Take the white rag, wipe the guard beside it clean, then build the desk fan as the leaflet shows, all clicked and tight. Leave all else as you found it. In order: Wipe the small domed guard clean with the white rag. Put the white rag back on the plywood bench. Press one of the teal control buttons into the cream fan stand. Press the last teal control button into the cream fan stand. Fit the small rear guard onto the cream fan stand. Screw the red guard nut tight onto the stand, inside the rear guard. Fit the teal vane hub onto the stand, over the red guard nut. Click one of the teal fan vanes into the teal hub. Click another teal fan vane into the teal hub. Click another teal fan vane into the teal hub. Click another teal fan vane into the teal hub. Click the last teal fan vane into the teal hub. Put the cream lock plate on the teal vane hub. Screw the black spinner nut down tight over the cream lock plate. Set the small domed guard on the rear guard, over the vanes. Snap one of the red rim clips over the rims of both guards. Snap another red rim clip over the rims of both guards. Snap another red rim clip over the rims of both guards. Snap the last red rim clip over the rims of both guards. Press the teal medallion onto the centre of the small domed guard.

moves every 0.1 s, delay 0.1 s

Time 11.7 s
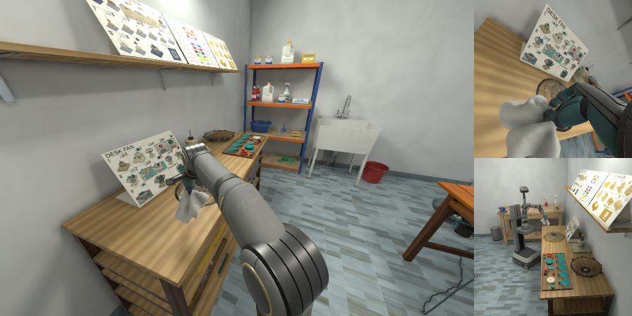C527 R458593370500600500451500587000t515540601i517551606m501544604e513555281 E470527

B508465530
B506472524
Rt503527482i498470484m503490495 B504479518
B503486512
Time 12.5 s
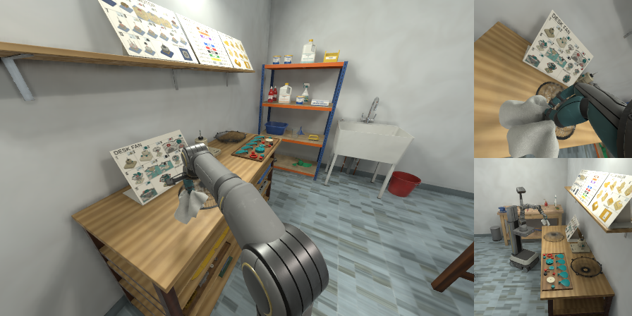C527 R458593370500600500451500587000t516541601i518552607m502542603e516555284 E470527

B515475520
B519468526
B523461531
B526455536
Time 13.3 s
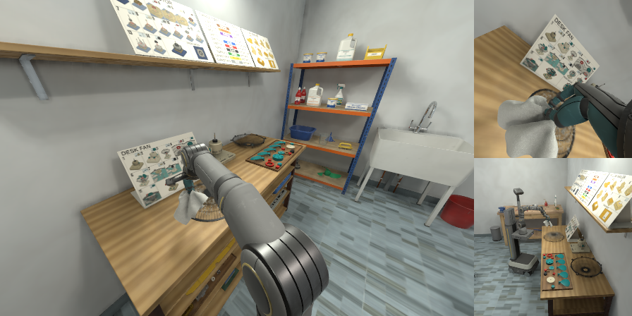C527 R458593370500600500451500587000t516541601i518552607m502541603e515555283 E470527

B538438550
B538438551
B538439551
B537440550
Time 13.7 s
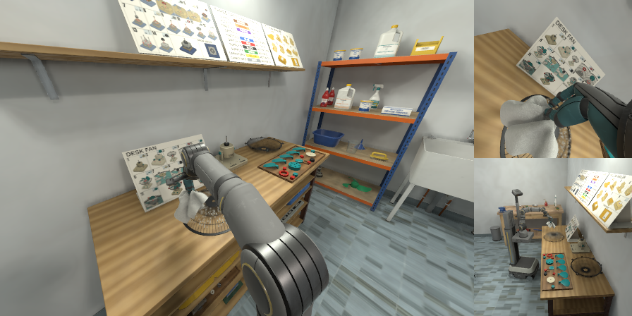C527 R458593370500600500451500587000t517541601i518552607m502541603e515555283 E470527

R499500501 B535442547
Ri497468484 B532446544
B530451540
Rt502528481m502492495 B526456536
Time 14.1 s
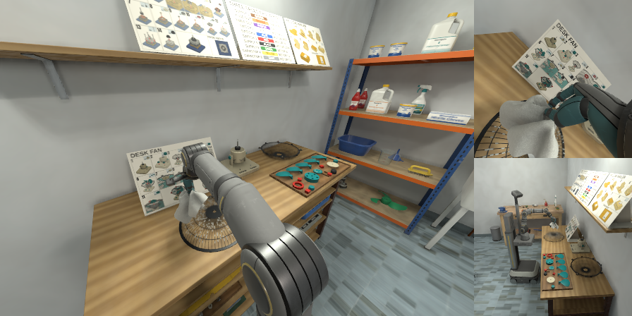C527 R457593370500600500451500587000t517541601i518552607m502540603e515555283 E470527

Ri497468483 B522462531
B518469525
B514477519
B509484513
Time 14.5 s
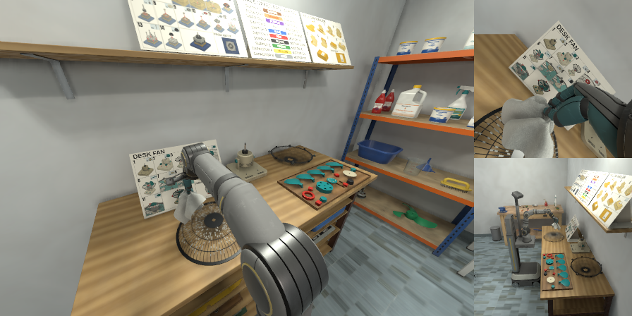C527 R457593370500600500451500587000t519541601i519552607m506539602e514555282 E470527

Rm499495497 B505492507
hold
hold
hold
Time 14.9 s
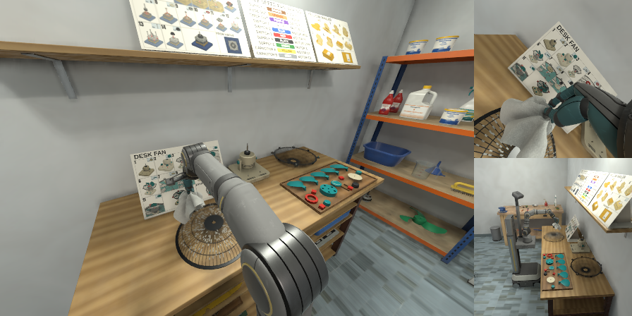C527 R458593370500600500451500587000t518541601i518552607m504535600e515555283 E470527

hold
Rm500499500
hold
hold
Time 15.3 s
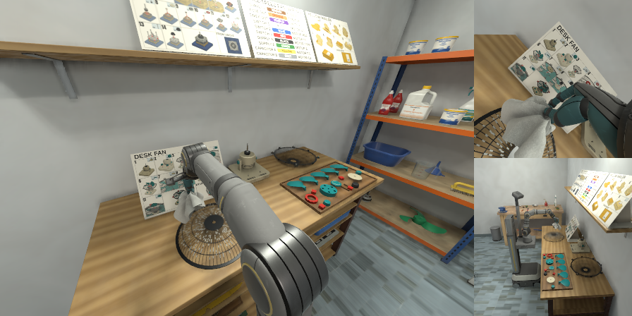C527 R458593370500600500451500587000t518541601i518552607m504534600e515555283 E470527

Ri497467483
hold
Rt500528481
hold
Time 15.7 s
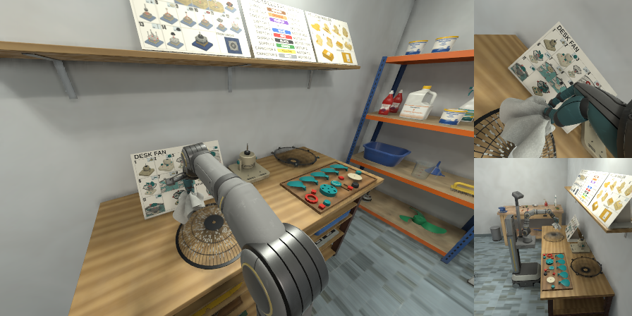C527 R458593370500600500451500587000t518541601i518552607m504534600e515555283 E470527

Rm500498499 E510512
E532539
E558570
Rt500529481 E575591
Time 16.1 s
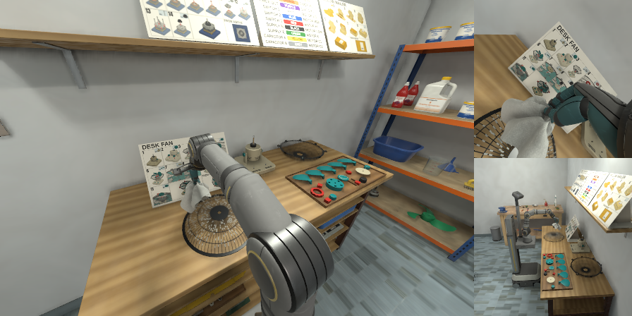C534 R472590374500600500460500592000t519541602i519552607m505535601e521552282 E476534

E574590
E555566
hold
hold
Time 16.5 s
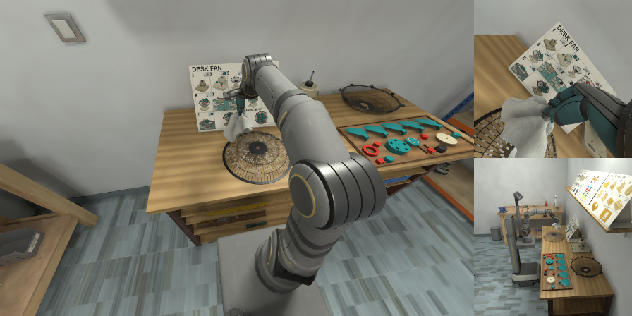C552 R510585380500600500485500599000t519542602i519553607m505535601e533546279 E491552

hold
hold
hold
hold
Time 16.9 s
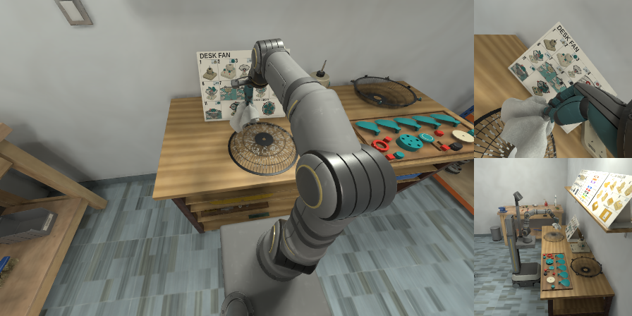C553 R512585380500600500486500599000t519542602i519553607m505535601e534546278 E491553

hold
hold
R503515499
R505530498
